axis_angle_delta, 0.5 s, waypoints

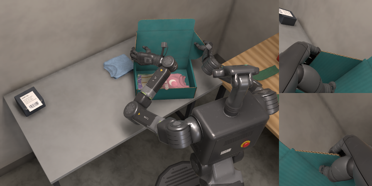R 550 -170 255, 91 27 -31, 29 -96 1, 0, tips 14 40 124, 17 52 125, 4 53 125, -12 53 121, -29 51 109. L 626 150 254, 95 -9 -31, -9 -100 0, 41, tips 15 -18 124, 21 -73 125, 4 -75 125, -12 -77 122, -27 -88 110. Base. Camera -538 682 1560, 54 -26 -80, -39 -92 3

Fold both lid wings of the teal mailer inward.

right position: 0.0 -0.1 -0.1; rotation: 0.62 0.61 -0.49 0.2; thumb: 0.2 2.7 -1.2; index: 0.3 -1.7 -0.8; middle: 0.1 -0.5 -0.2; ring: 0.0 -0.1 0.0; little: 0.0 -0.2 -0.1
left position: -0.1 0.0 0.0; rotation: 0.03 0.10 -0.99 0.2; gripper: 2.9; thumb: 0.0 -0.6 0.0; index: 0.0 0.9 0.0; middle: 0.0 0.5 0.0; ring: 0.0 0.2 -0.1; little: -0.1 -0.4 -0.1
base: 0.0 0.0 0.0
